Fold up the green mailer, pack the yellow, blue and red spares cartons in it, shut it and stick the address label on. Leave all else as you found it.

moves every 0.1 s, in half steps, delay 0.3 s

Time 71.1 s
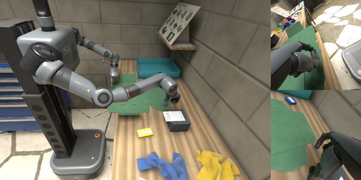C536 R566647415493600500577506564033t517513610i527580612m506544575r487540567e468600373 L459660487494600498477500597000t536423594i530390621m506460565r487462559e382591549

R501502502 L500508500
Li500500499
L500504500
hold
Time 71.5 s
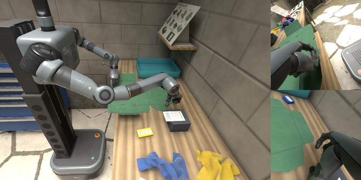C536 R567647415494600500577505564033t517513610i527580612m506544575r487540567e468599373 L459663486494600498477500597000t536423594i530389621m506460565r487462559e382593549

Li500501500
Li500502501
R497498499
Li500502501
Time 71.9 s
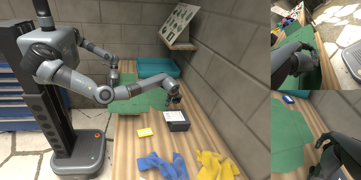C536 R567647415494600500577505564033t517513610i527580612m506544575r487540567e468599373 L459664486494600498477501597000t536423594i530389620m506460565r487462559e382593549

hold
Li500502501
hold
R501502502 Li500502501
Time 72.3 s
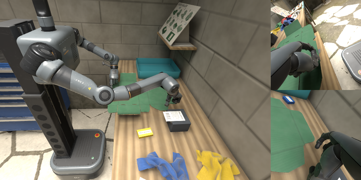C536 R567647415494600500577505564033t517513610i527580612m506544575r487540567e468600373 L459664486494600497477501597000t536423594i530389620m506460565r487462559e382593549

L499506503
L499508503
L500508500i500503501
hold
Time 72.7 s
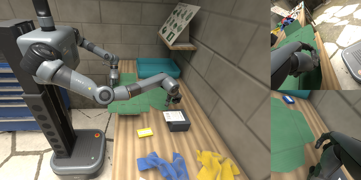C536 R567647415494600500577505564033t517513610i527580612m506544575r487540567e468600373 L459664486494600497477501597000t536423594i530389620m506460565r487462559e382593549

Li500503502
hold
R500504500
R497530499501500502500 Li500503501
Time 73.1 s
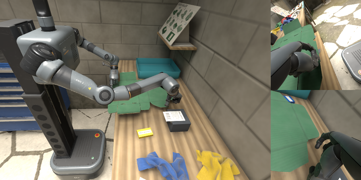C536 R567647415494600500577505564033t517513610i527580612m506544575r487540567e468600373 L459665486494600497477501597000t536423594i530390620m506460565r487462559e382594548

R496560500501500506500 Li500504501
R493566499500500509500
R487554499499500512500 Li500502500
R479532498498500514500
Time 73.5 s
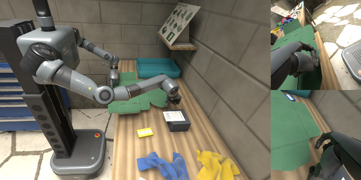C536 R567650415493600500577505564033t517513610i527580612m506544575r487540567e468600374 L459665486494600497477501597000t536423594i530390621m506460565r487462559e382594548

R473512499498500516500
R482502499
R493500499500500504500
hold
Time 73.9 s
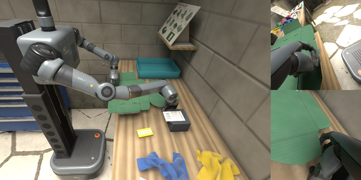C536 R563662415483598499576514564033t517513610i527580612m506544575r487540567e469598378 L459665486494600497477501597000t536423594i530390620m506460565r487462559e382594548

hold
R498500496500502500500
R496500491
R493502490 Li500501501
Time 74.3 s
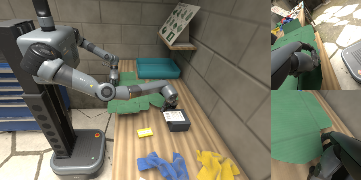C536 R561662414479598499575517564033t517513610i527580612m506544575r487540567e469598378 L459665486494600497477501597000t536423594i529391621m506460565r487462559e382594548

R490502491
hold
R498500496
Li500501500
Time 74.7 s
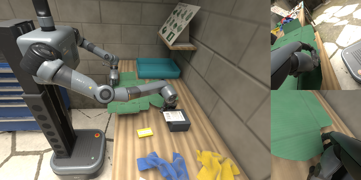C536 R560662413479598499576517563033t517513610i527580612m506544575r487540567e468600376 L458665486494600498477501597000t536423594i529391621m506460565r487462559e382594548

Li500500499
L503502501503496501500
L506498499502484499500
L510494498500470496500i500502501
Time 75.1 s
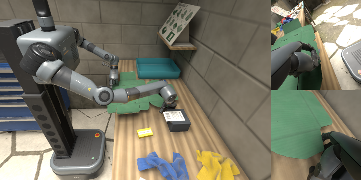C536 R559662412479598499576517563033t517513610i527580612m506544575r487540567e467602374 L458665486494600498477501597000t536423594i529391621m506460565r487462559e382594548

L512496497499464492500i500501501
L512500497499462492500
R499500503 L511502495497462493500
L513504494496462491500i500502501
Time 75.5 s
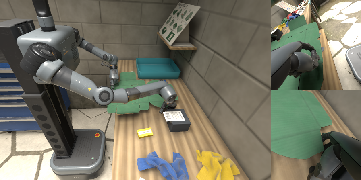C536 R559662412479598499576517563033t517513610i527580612m506544575r487540567e467602374 L460664486495600497466502594000t536423594i530390620m506460565r487462559e379594548

R501502502 L513508494495464489500i500503501
L512512493494464487500
L510512493496464486500i500503501
L510512493496464486500e439552422
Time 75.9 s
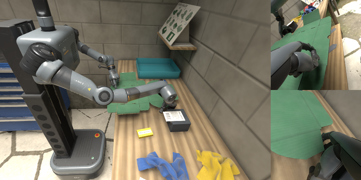C536 R559662412479598499576517563033t517513610i527580612m506544575r487540567e467602374 L462664484504600492440509580000t536423594i530389620m506460565r487462559e370596544

L511514491495466485500i500502501e442552408
L513516490495468483500
L513518490495470485500i500501501
L514520492497474488500
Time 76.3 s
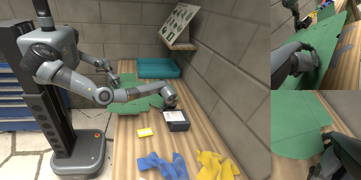C536 R559662412479598499576517563033t517513610i527580612m506544575r487540567e467602374 L465665482518598488424521561000t536423594i529391621m506460565r487462559e358605531

R502502499 L512524497499484494500
R502502499m500500501 L509526500
L505524502
hold
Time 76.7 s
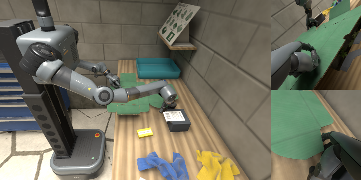C536 R559662412479598499576517563033t517513610i527580612m506544575r487540567e467601375 L468667479532594488417533544000t536423594i530389620m506460565r487462559e349613513

Ri500500499
hold
R501498502 Li500505502
R499482498500500500500m500500499 Lt499502502i499506502
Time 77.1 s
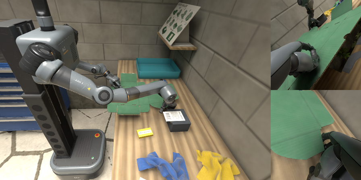C536 R559662412479598499576517563033t517513610i527580612m506544576r487540567e467601375 L469668479534593488417536543000t536422593i530387620m506460565r487462559e348613511

R500464496
R496456495i500500501 Li499507503
R489456496500498500500 Lt500503503i499508503
R486456498501494497500
R485456500501494497500i500499500 L502520504
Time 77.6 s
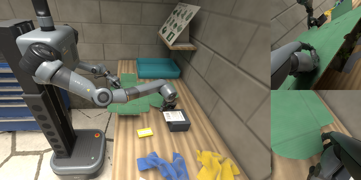C536 R558657412479598499576517563033t517513610i527580611m506544575r487540567e466602373 L469668479534593488417536543000t535422593i530388620m506460565r487462559e348613511

R475448502501490493500i500498500 Lt500503503i499508503
R462440504503484488500
R452438506504482485500 Li499509503
R446444511502480486500 Lt500503503
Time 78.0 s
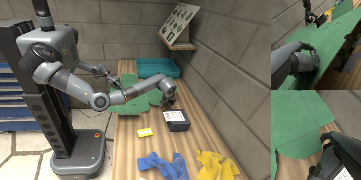C536 R555647411481598499575515565033t517513610i527581612m506544575r487540567e464605368 L469668479534593488417536543000t535422594i530388620m506460565r487462559e348613511

R442448512502478484500
R439452510502478486500 Li499509503
R427462508501474493500
R416474507499468498500 Li499509504
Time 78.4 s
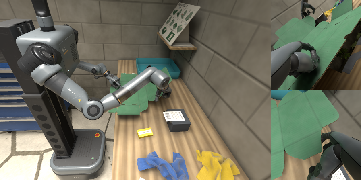C536 R545633412493600500568505573033t517513610i527580612m506544575r487540567e457612361 L469668478534593488417536543000t535423594i530389620m506460565r487462559e348613511

R409484507498466501500 Lt500502503
R410492505495466504500
R415506505492466506500 Lt501502503i499508503
R418522508490464507500 L500522504i499510503
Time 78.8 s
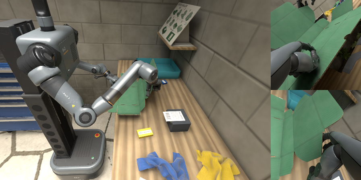C536 R529624414501600500553499585032t517513610i527579612m506544574r487540567e449617355 L469668478534593488417536543000t535423594i530389620m506460565r487462559e349613511

R430542514484468507500e480512494
R444562521479472507500i500501499e485512500
R470576531481480506500 Li499509503
R492582536485488505500 Li499510503
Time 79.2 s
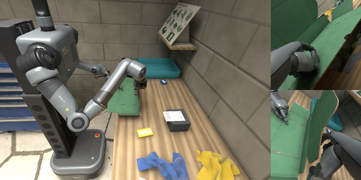C536 R509624415500600496529504596032t517513610i527579612m506544574r487540567e443620350 L469668479535593487417536543000t535423595i530389621m506460565r487462559e348613511

R516582541490494502500i500502501
R530578539
R527562527 Lt500503502
R513542514500500500500
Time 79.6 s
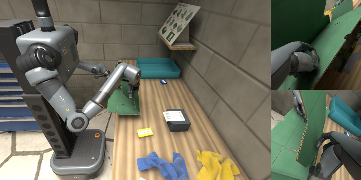C536 R501640420498598482513519597032t517513610i527579610m506544574r487540567e441622351 L469668479534593488417536543000t535423595i530389620m506460565r487462559e348614511

R502534504i500503502 Li499511503
R491530500i500505503
Li499511504
R495522498i501508505
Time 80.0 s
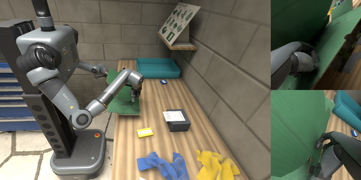C536 R505652426498598480512520597031t517512610i527577610m506544574r487540567e443622355 L469668479534593488417536543000t535423594i530389620m506460565r487462559e348614511

hold
Ri501510506
Ri501511506
Ri501512506
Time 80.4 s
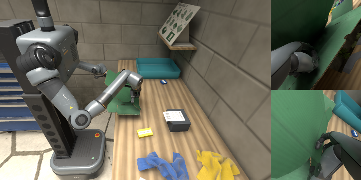C536 R504653426498598481513519597030t517513610i527576609m506544574r487540567e442623355 L469668479534593488417536543000t535423594i530389620m506460565r487462559e349614511

Ri501513505 Lt500502503i499512504
Ri501514505
Ri501515505
Rt500499501i501516505 Lt500502502
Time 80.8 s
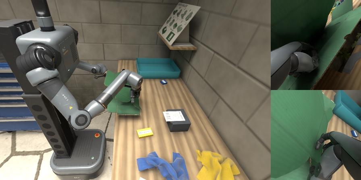C536 R504653426498598481513519597030t517513610i527575610m506544574r487540567e442623355 L469668479534593488417536543000t535423594i530389620m506460565r487462559e349614511

Rt501499501i502517504
R497522499i502518504
hold
Ri502518504
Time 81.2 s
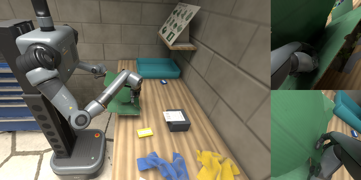C536 R504653426498598481513519597030t517513610i527576611m506544574r487540567e442623355 L469668478534593488417536543000t535423595i530390621m506460565r487462559e348614511

Rt500498501i502519504 Li499512503
hold
R500520500i502520504
R514510498500500504500i502520503 Lt501501501
R530498493503500507500 Li499512504
R543492490506502515500t499498500 Li499513504
R550490484512504521500t499503500i499491501
R547494483515504524500t500508499i498479499m500500498r500500498
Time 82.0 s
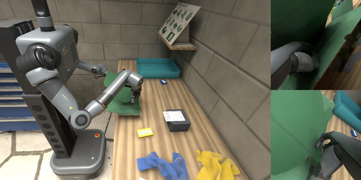C536 R505652426497598482513518598036t518512611i527586614m506544574r487540567e442622355 L469668478534593488417536543000t535423595i530390620m506460565r487462559e348614511

R543502483517502523500t501512498i498475497m500500497r500500497 Lt500502502
R537508486516502521500t501512498i499482496m500500497r500500497
R533510485513502520500t500494500i501503498m500500502r500500502
R532510484513500519500t499488501i501509500 L500522504
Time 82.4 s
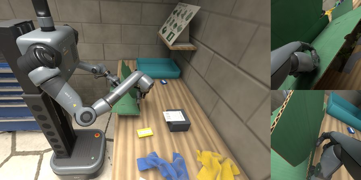C536 R513650423485598489512513598037t517513611i528590615m506544574r487540567e449618358 L469668479534593488417536543000t536423594i530389620m506460565r487462559e348614511

R532508473510500513500 Li499513505
R529500446505502502500t500496500
R527490418500502491500i500501500 Lt499501501i499513504
R526484405498500486500
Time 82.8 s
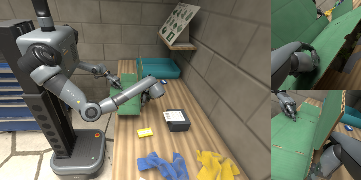C536 R520652420467594502512502599027t517516610i527577612m506544574r487540566e455614361 L469668478534593488417536543000t536423594i530390620m506460565r487462559e348614511

R521482405497500484500 Li499512504
R496468417497504477500 Lt500501501i499513504
R465452430494508472500
R444442442493508470500e413534438 Li499512504
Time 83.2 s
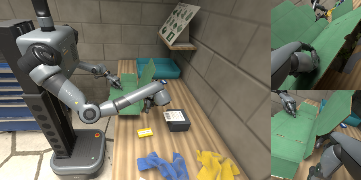C536 R526650404471596504513500599033t517512610i527580612m506544575r487540567e456611354 L469668478535593487418537543000t535423595i530390621m506460565r487462559e348614511

R440444454495508469500 Li499512503
R463466477496506482500 L498522505
hold
hold
